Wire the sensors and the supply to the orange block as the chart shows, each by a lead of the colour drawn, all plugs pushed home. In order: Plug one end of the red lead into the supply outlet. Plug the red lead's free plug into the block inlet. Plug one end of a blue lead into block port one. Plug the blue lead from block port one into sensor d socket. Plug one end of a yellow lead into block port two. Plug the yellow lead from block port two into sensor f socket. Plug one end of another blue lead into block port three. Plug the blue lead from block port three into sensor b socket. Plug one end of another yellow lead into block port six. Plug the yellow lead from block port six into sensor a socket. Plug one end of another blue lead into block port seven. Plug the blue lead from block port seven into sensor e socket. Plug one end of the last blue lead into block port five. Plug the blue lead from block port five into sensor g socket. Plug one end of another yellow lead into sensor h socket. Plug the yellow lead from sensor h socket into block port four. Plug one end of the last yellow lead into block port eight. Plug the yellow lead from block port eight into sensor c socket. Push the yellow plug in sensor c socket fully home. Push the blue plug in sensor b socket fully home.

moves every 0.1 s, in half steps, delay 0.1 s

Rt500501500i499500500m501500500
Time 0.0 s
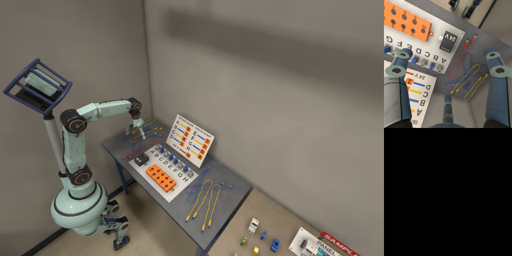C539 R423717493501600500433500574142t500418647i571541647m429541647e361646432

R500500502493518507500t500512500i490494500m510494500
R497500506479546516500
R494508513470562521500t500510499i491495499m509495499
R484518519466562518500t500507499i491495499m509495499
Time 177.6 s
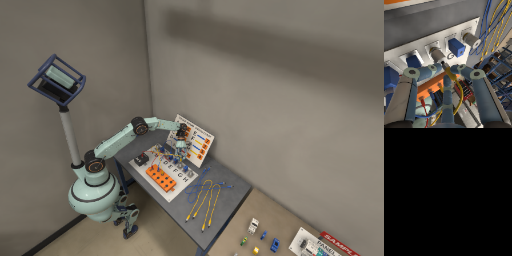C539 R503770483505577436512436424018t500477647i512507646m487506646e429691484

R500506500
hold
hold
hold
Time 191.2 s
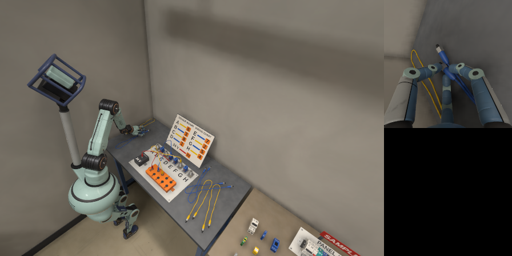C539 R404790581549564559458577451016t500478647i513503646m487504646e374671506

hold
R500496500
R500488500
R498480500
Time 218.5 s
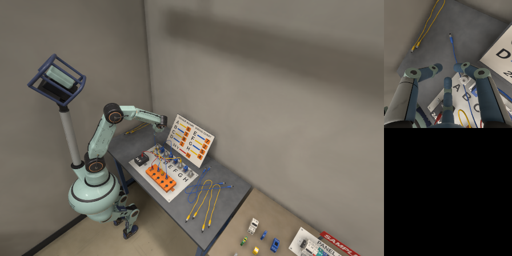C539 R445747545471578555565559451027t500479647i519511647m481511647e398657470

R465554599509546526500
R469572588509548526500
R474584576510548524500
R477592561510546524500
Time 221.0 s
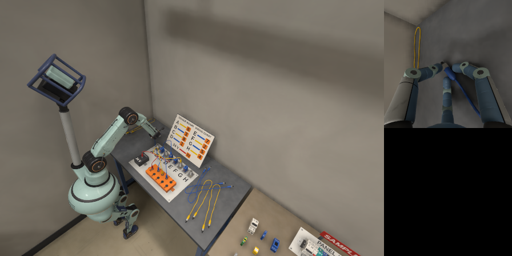C539 R434790576482564575515577438024t500479647i518508646m481508646e410679494

Ri501505501m500504501
Rt500498500i490497501m510497501
Ri484494495m516494495
Ri486495495m514494495
Ri491499496m509499496
Ri491501497m509501497
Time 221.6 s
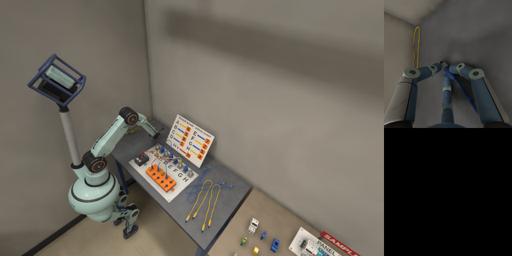C539 R434790577482564575515577438017t500477647i512504646m487504646e410679494

hold
hold
hold
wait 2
R500490500
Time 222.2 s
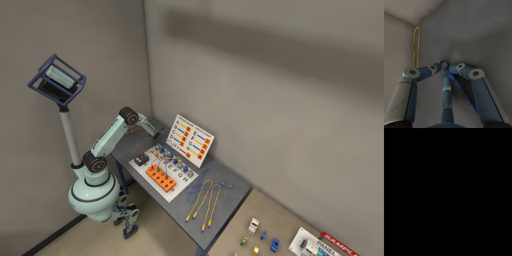C539 R434790577482564575515577438017t500477647i512504646m487505646e410679494

R500476500
R500456500
R500438500498500500500
R498416498491496496500
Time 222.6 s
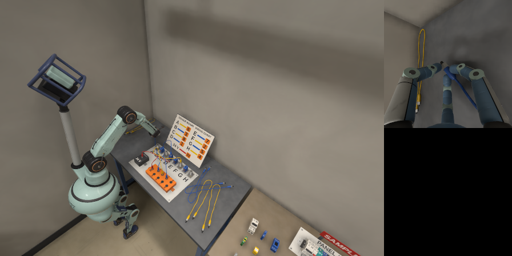C539 R434781577482565574515576437018t500477647i512505646m487506647e407673491

R498400491483494491500
R493400470476492485500
R489410447471490482500
R488424422469488482500
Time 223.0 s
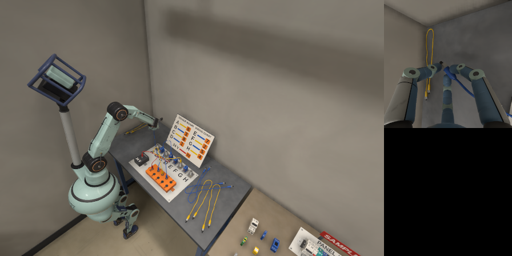C539 R433763572485575564524566429018t500477647i512505646m487506647e398663483

R487436404467488482500
R489442394465488481500
R494448391465488481500
R502452389463488481500
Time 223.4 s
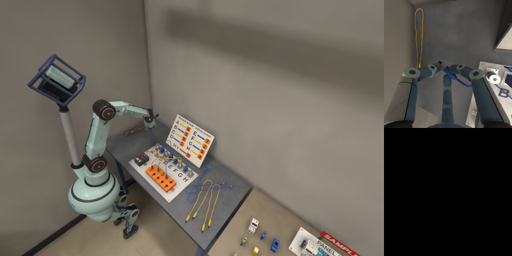C539 R431749550492590544539543418018t500477647i512505646m487506647e385652469

R512452390459488480500
R528458395455486477500
R544472404454484475500
R565494425452484473500
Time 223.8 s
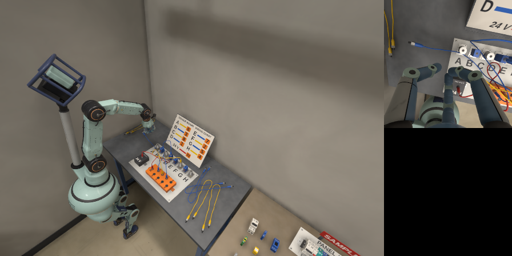C539 R437739523508599512553506415011t500477647i506505644m493506645e375647458

R579518448450484472500
R575552477450484472500
R562576503452484473500
R545586519454486473500
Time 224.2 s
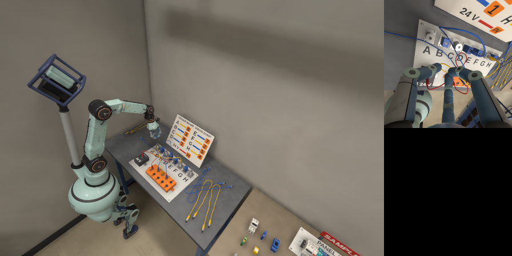C539 R454748516528594480559467427011t500477647i506505644m493506645e384652470

R530584524458486474500
R516568521462486477500
R506552513465486479500
R501540504478492486500
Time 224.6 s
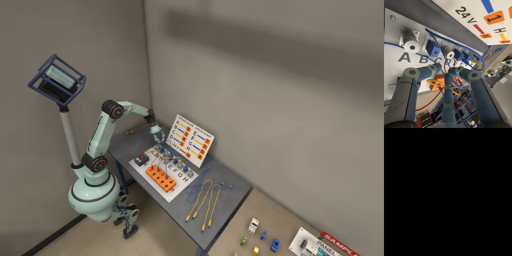C539 R459762520546578458557438446011t500477647i506505644m493506645e392662487

R500530500
R500516498
hold
hold
